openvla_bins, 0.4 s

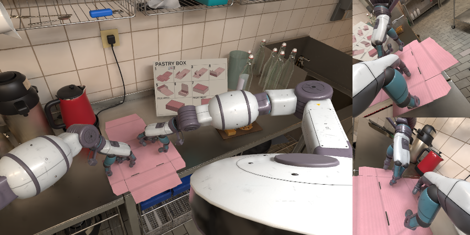R -108 136 995, -19 71 68, -94 -34 9, 36, tips 23 19 140, 23 97 143, 8 54 93. L -236 216 935, -9 78 62, -84 27 -47, 48, tips 21 -11 153, 21 -105 154, 8 -54 93. Base. Camera 1700, 3 -76 -64

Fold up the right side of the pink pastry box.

141 127 132 129 113 115 77 128 128 128 128 128 128 128 128 128 128 128 128 128 128 128 114 128 128 128 128 128 128 128 128 128 128 128 128
